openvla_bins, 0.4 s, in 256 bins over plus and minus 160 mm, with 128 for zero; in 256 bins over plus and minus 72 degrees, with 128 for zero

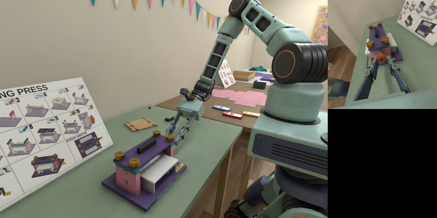R 33 105 698, -50 69 -52, -83 -21 52, 31. Base. Camera 1203, 3 -94 -33

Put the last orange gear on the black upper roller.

122 131 119 128 128 128 0 128 128 128
